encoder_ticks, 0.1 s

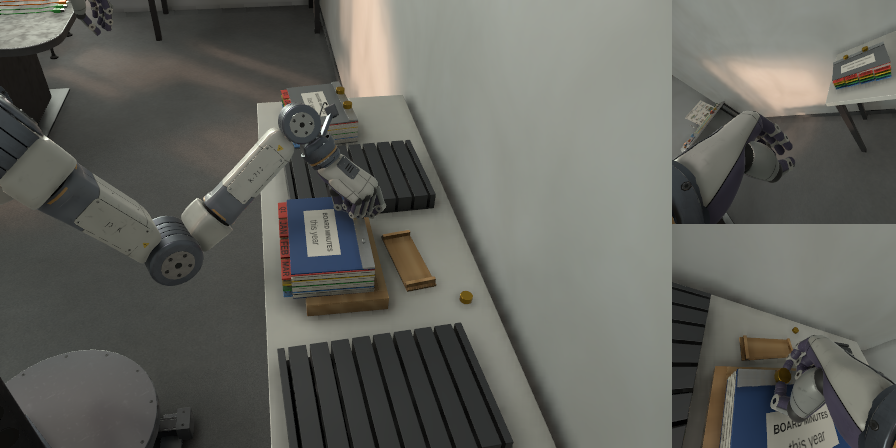R joints 28 10 13 96 -29 -100 43, 558 -456 96, 1 -3 -100, 34 -94 3, 9, tips 18 29 107, 18 62 108, 7 45 62, -10 43 56, -22 42 51. L joints 44 64 -24 131 53 -89 46, 499 291 283, 17 0 -98, -98 0 -17, 10, tips 15 -35 124, 21 -59 126, 4 -60 125, -12 -60 121, -28 -62 109. Torso joints 650. Base. Camera -105 -1003 818, 56 51 -65, 68 -74 0
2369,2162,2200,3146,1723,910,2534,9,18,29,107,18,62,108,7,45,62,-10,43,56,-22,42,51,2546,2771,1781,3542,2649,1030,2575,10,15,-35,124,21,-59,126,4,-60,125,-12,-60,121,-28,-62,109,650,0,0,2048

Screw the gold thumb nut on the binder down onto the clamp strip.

2468,2113,2210,2998,1523,803,2787,0,18,39,102,20,49,101,7,44,63,-10,44,55,-22,42,51,2548,2769,1779,3543,2648,1028,2576,10,15,-34,124,21,-59,126,4,-60,125,-12,-60,121,-28,-63,109,650,0,0,2048
